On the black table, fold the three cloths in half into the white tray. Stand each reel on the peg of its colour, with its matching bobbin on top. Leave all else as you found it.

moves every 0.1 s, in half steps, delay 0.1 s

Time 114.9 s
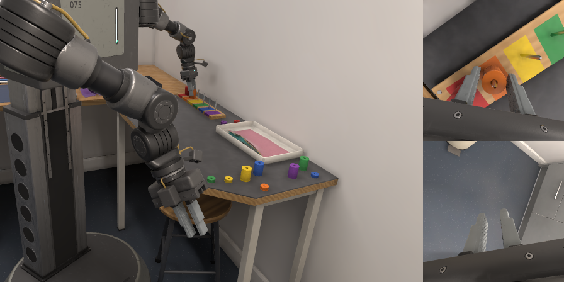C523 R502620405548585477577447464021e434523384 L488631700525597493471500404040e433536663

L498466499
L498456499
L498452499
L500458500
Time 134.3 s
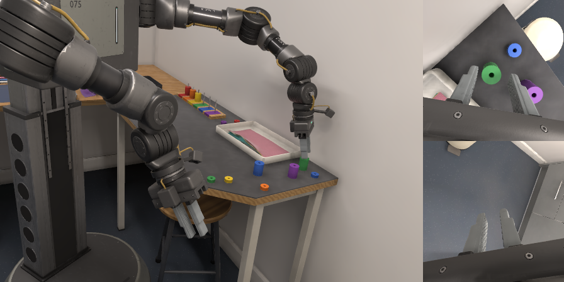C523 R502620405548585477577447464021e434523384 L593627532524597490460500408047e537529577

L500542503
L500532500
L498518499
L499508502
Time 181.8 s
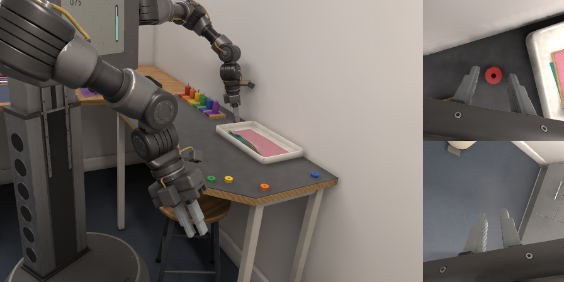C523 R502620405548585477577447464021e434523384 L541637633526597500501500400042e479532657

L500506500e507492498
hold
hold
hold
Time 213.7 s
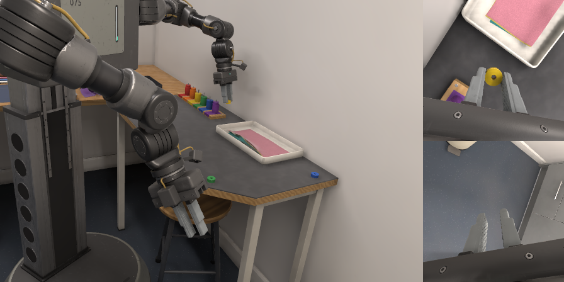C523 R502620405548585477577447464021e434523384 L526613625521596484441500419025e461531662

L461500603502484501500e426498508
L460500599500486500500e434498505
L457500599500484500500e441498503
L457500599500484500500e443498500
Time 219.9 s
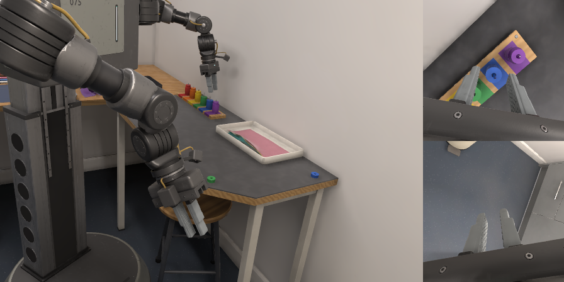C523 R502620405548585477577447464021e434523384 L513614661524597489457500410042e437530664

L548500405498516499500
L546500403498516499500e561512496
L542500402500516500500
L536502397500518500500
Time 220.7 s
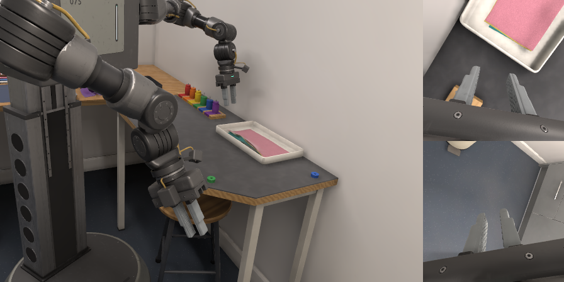C523 R502620405548585477577447464021e434523384 L530615618521597484437501422042e465531661

L517504398498518499500
L514504395498518499500
L508506393500516500500
L503506393500516500500
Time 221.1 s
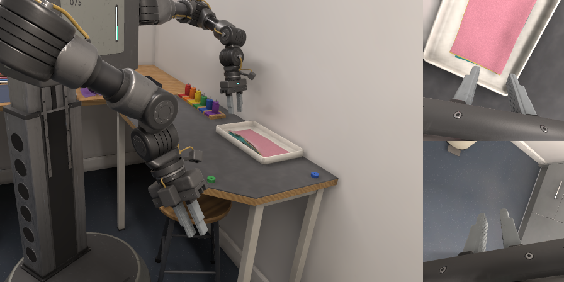C523 R502619405548585477577447464021e434523384 L535616596519597482428501431042e484529655

L501506392499518502500
L495508392499518502500
L491508394500516500500
L489508395498516499500e583486415
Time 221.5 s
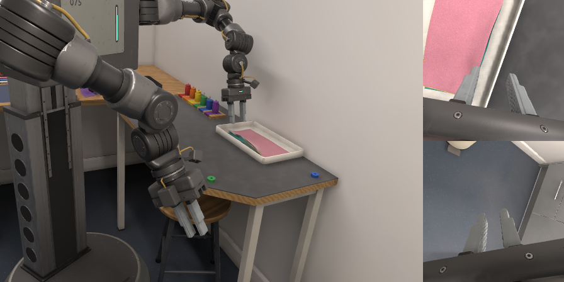C523 R502620405548585477577447464021e434523384 L535618572516597480420500441042e504525642

L486508395498518499500
L481508394500518500500
L476510394500516500500
L472510396500516500500
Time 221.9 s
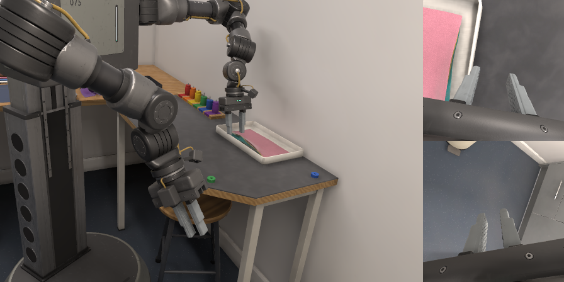C523 R502620405548585477577447464021e434523384 L531620549513597478413501451042e522523622

L469510396499516502500e552502390
L468512401499514502500
L467514405500514500500
L465516411500514500500
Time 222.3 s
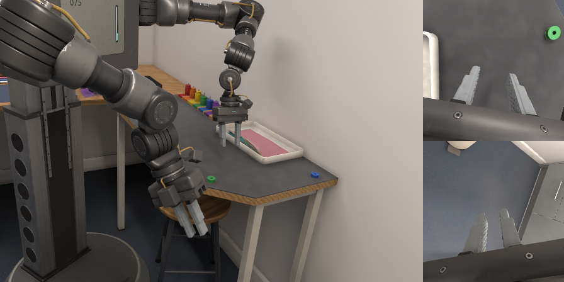C523 R502620405548585477577447464021e434523384 L525623527510597476408500461042e533524598

L463518413498514499500
L462522411498514499500e510518394
L459524414500514500500e504516394
L462526424500512500500
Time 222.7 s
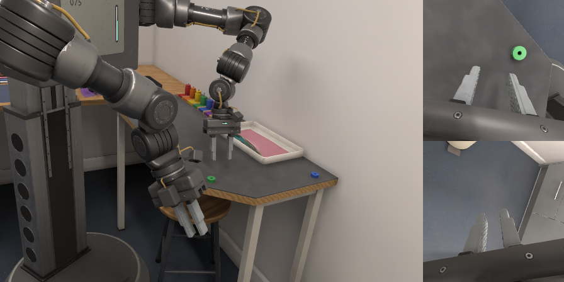C523 R502619405548585477577447464021e434523384 L517627508508597475404501471042e538528575

L467528439500508500500
L482528465
L491530485499502502500
L497528497
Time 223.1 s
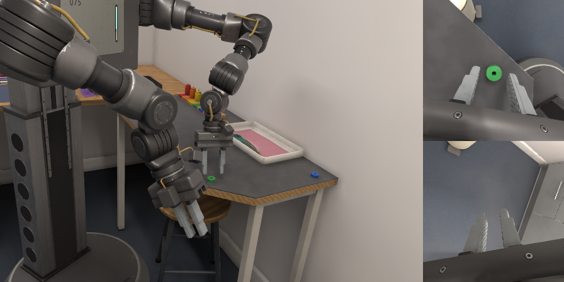C523 R502620405548585477577447464021e434523384 L512633497507597475403501476042e537534559

L499524502
L500516500
L500510500
L500504500
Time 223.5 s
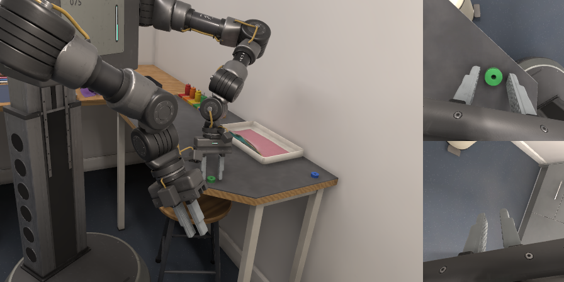C523 R502620405548585477577447464021e434523384 L512638497506597475403500476042e536538559

hold
hold
L500500500500500500477
hold
hold
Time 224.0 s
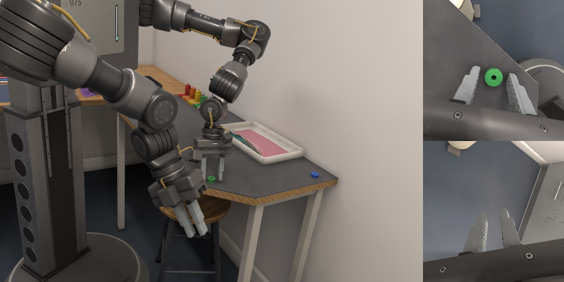C523 R502620405548585477577447464021e434523384 L512638497506597475403500476042e536539559

hold
hold
hold
hold
L500500500500500500490
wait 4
L499492502
L499480502
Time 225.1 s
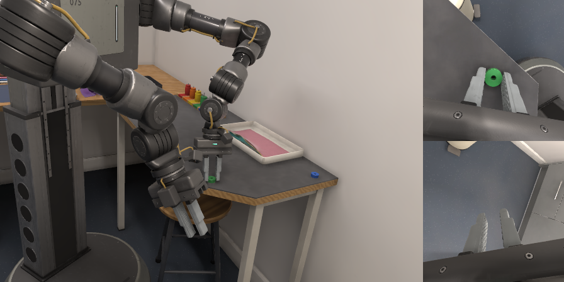C523 R502620405548585477577447464021e434523384 L512639497506597475403500476025e536539559

L500466500
L503456503e504462501
L512454520501498498500e509456520
L522456542500494500500e506458546
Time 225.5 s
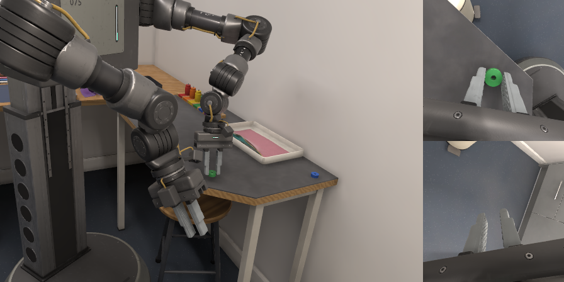C523 R502620405548585477577447464021e434523384 L512632497506597475403500476025e537533560

L533462566500490500500
L542466584500486500500
L545472589500484500500
L544476591500484500500
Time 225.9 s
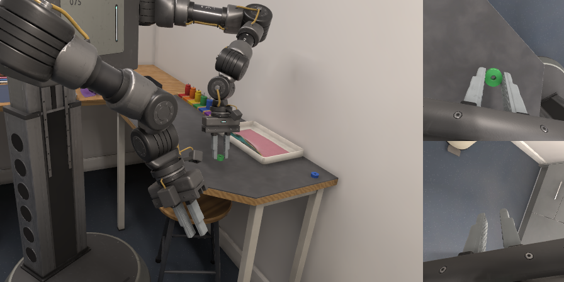C523 R502620405548585477577447464021e434523384 L518623510508597475405500470025e538526575

L539480592500486500500e480480608
L534482593500486500500
L533484595500484500500
L531486598502484501500
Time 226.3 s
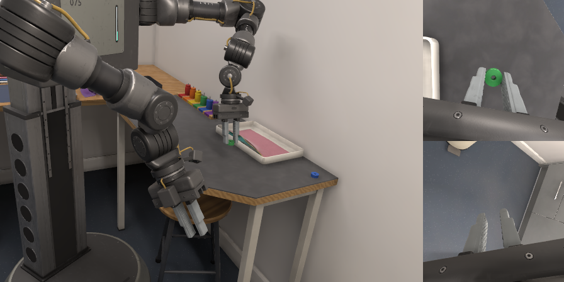C523 R502620405548585477577447464021e434523384 L527619530511596476409500459025e533522600

L528488598502484501500
L525488601500482500500
L521490600501482498500
L517492599501482498500
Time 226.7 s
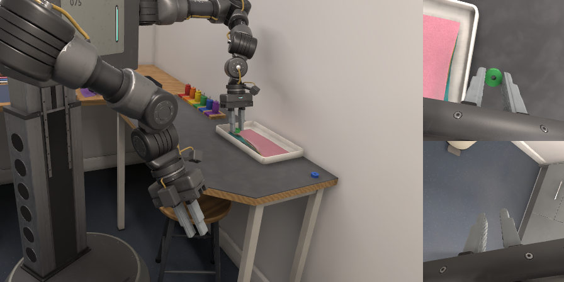C523 R502620405548585477577447464021e434523384 L533616552513597477415500448025e521522623

L514492600500482500500
L511494600500484500500
L506496603500484500500
L501496605501482498500
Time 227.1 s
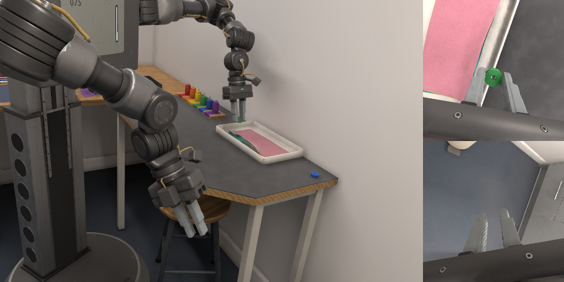C523 R502620405548585477577447464021e434523384 L536614573516596479422500438025e505524641

L497496604503482500500
L494496604502482501500e412524550
L488496602500482500500e409528544
L484498601500482500500e408528539
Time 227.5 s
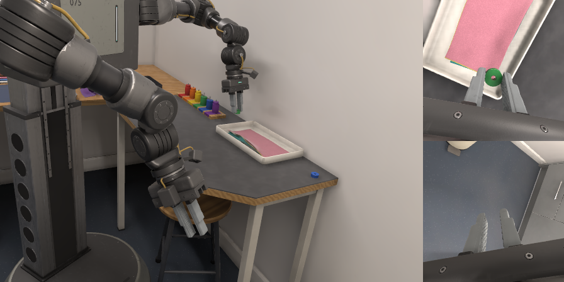C523 R502620405548585477577447464021e434523384 L535613596519597482431500428025e486528654

L480498600500482500500e412522531
L477500597500482500500e418520523
L471500598503484500500
L468500598503484500500
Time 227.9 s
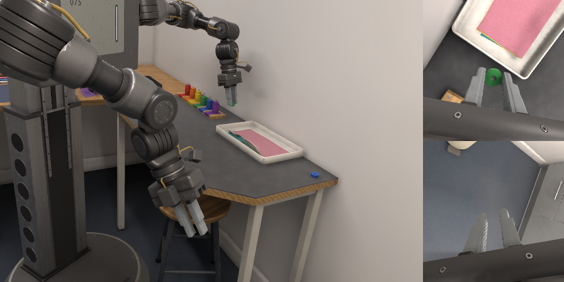C523 R502619405548585477577447464021e434523384 L531613617521596484441499419025e466534661

L464500597500482500500
L462500596500482500500e428506508
L459500596500484500500e431506505
L460500592501484498500e441500503
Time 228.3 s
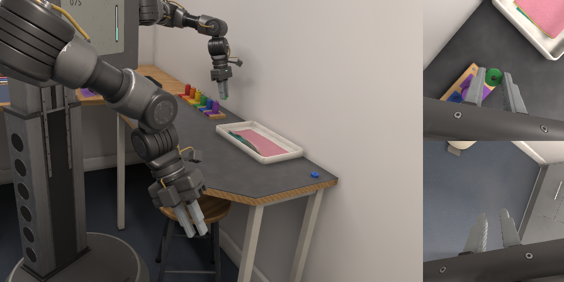C523 R502620405548585477577447464021e434523384 L523613639523597487451500413025e450535663

L460500586503484500500e445496501
L459500578502486501500e452496499
L460500571500488500500
L462502565500490500500
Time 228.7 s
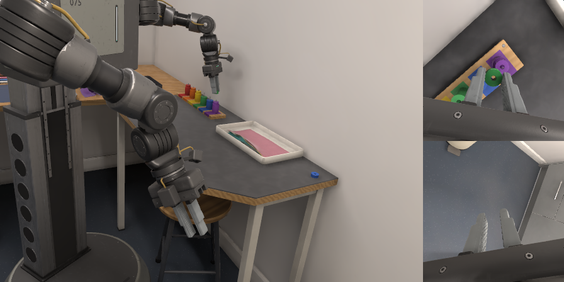C523 R502619405548585477577447464021e434523384 L514613657524597490462500408025e438535663

L464502559500490500500
L467502553500490500500e473484498
L470502543502492501500e480476499
L477500531502494501500e487478500
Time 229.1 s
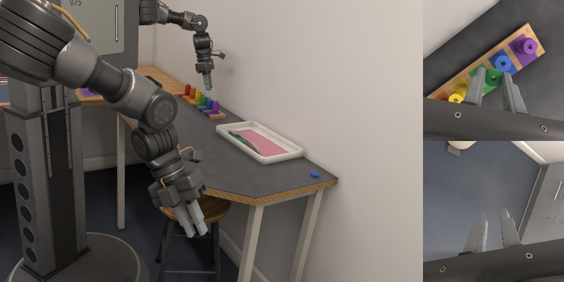C523 R502620405548585477577447464021e434523384 L506613670525596491469499405025e431532663

L486500520
L491500511
L495500506
hold
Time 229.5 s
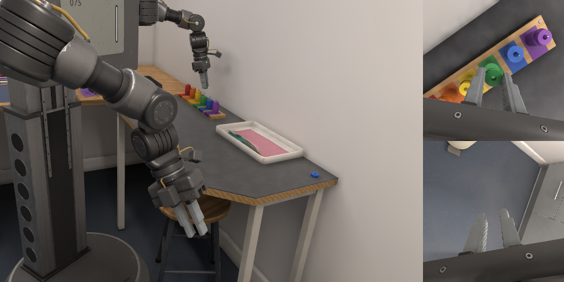C523 R502620405548585477577447464021e434523384 L502613675525597492471500404025e429529663

hold
hold
L501506498
L500514497
L500520497
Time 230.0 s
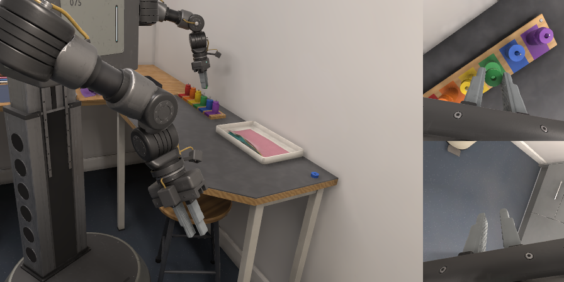C523 R502620405548585477577447464021e434523384 L502614675525597492471500404025e429530663

L500522500
L500522500
L500518500
L500516500
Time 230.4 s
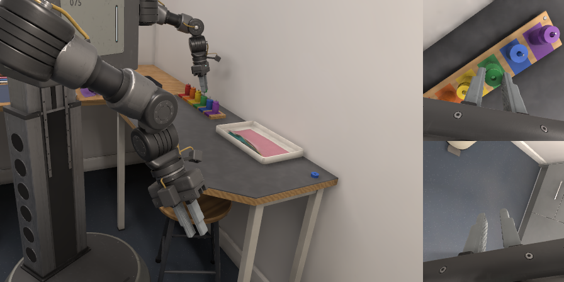C523 R502620405548585477577447464021e434523384 L502619675525597492471500404025e430532663

L500516500
L500516500
L500514500
L500508500
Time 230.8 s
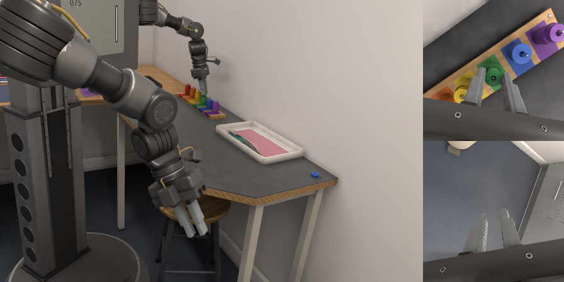C523 R502620405548585477577447464021e434523384 L502622675525597492471500404025e430534663

L500506500
hold
hold
hold
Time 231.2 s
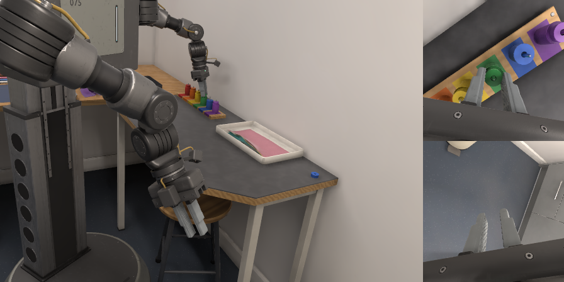C523 R502620405548585477577447464021e434523384 L502624675525597492471500404025e431535663

L500498497500498500511
hold
L500500500
hold
L500496500
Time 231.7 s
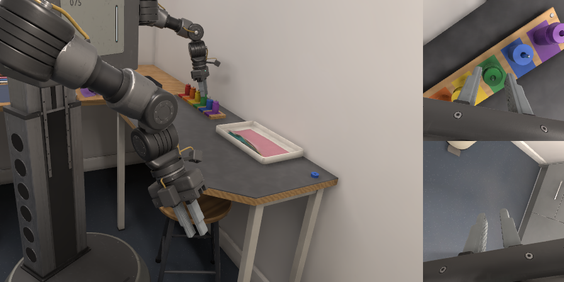C523 R502620405548585477577447464021e434523384 L502624675525597493472500404036e430535663

L500490500
L500478500
L498466499
L498462499
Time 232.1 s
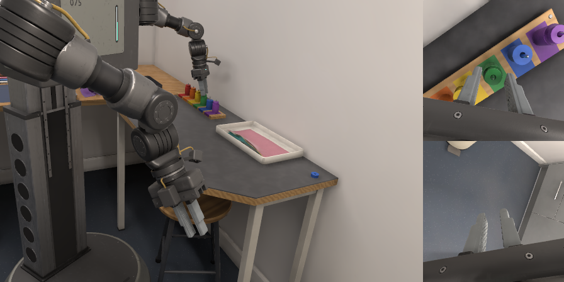C523 R502620405548585477577447464021e434523384 L502622675525597493472500404036e430533663

L498468499
L499480502
hold
hold
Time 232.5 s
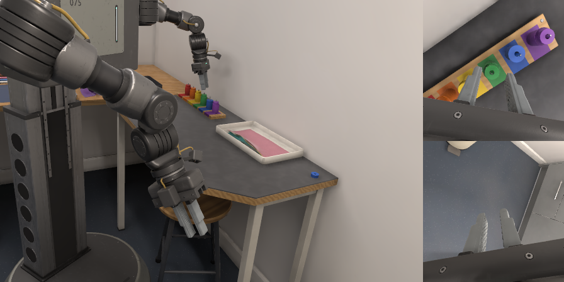C523 R502620405548585477577447464021e434523384 L502615675525597493472500404036e429530663

L500500500
hold
L504498493
L508498481500502500500
L520498460500502500506
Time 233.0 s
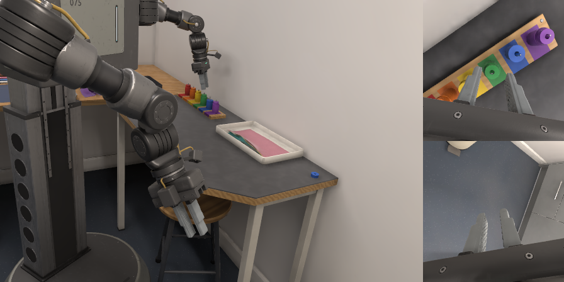C523 R502620405548585477577447464021e434523384 L502615674525597493472500404036e429529663

L532498436e516516500
L542496418500502500500
L545496410
L547498409500502500500
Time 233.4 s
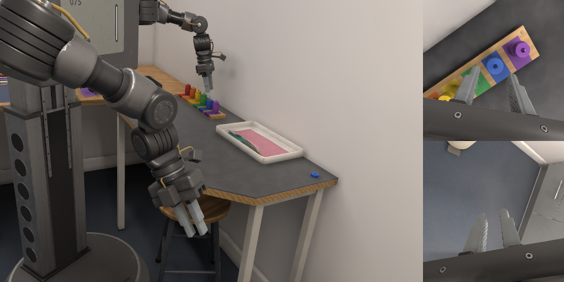C523 R502619405548585477577447464021e434523384 L509614662525597493471500404042e433532663

L547498409
L547500409498502499500e564512498
L547500409498504499500e568510496
L547500412e579502493
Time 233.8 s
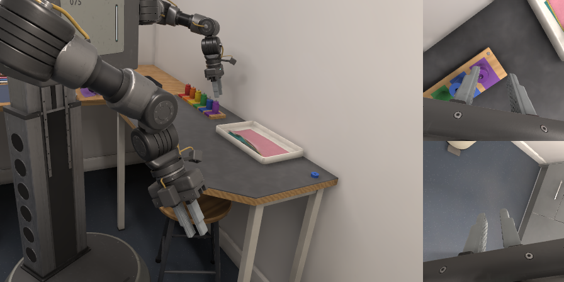C523 R502620405548585477577447464021e434523384 L519614642525597492470500405042e445533664

L548502410500502500500e587498489
L550504409500502500500e594492484
L548504410e597490477
L548504410500502500500e600488471
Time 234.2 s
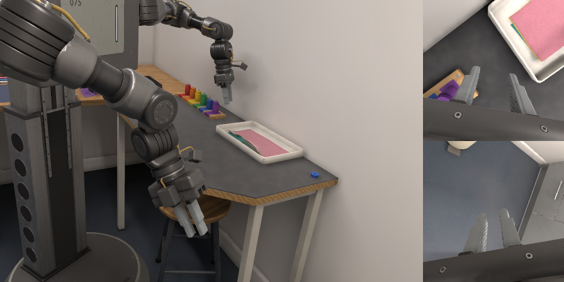C523 R502620405548585477577447464021e434523384 L530615624525597492468501405042e463533662

L550504411500502500500
L551504413499504502500
L551504413
L551504413498502499500
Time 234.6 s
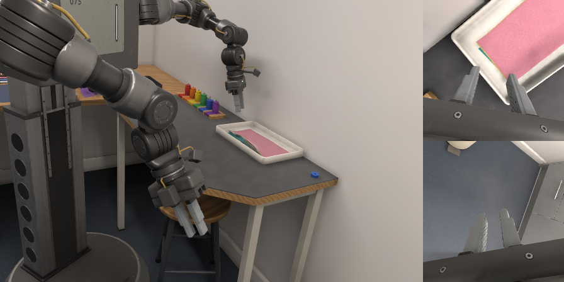C523 R502620405548585477577447464021e434523384 L541616604524597492467500406042e486528654

L553504414
L553506414500502500500
L553506414
L554508415500502500500
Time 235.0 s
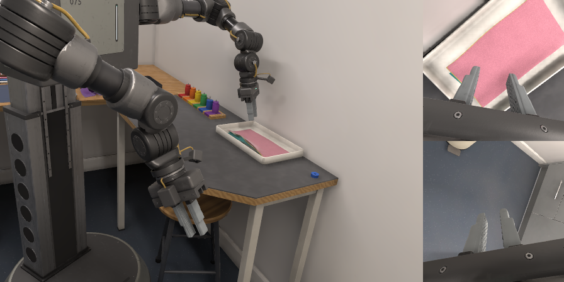C523 R502619405548585477577447464021e434523384 L552617586524597491465500406042e507523639

L554508415498504499500
L557506415e563490412
L557508415500502500500
L561508413
